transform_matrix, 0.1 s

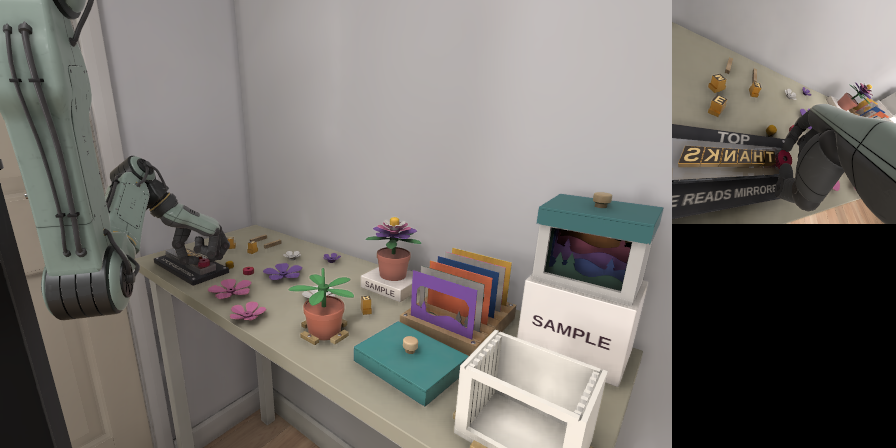R 179 366 33, 0 0 -100, 99 12 0, 10, tips 18 36 128, 25 76 131, 8 54 76, -13 52 67. Base. Camera 347 -583 419, 16 94 -30, 98 -17 -1
matrix: -0.122 0.993 -0.005 0.179 0.993 0.122 -0.001 0.366 0.000 -0.005 -1.000 0.033; gripper: 0.010; thumb: 0.018 0.036 0.128; index: 0.025 0.076 0.131; middle: 0.008 0.054 0.076; ring: -0.013 0.052 0.067
base: 0.000 0.000 0.000

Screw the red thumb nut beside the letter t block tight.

matrix: -0.110 0.994 -0.004 0.179 0.994 0.110 0.000 0.366 0.000 -0.004 -1.000 0.034; gripper: 0.000; thumb: 0.025 0.050 0.122; index: 0.026 0.062 0.124; middle: 0.008 0.053 0.076
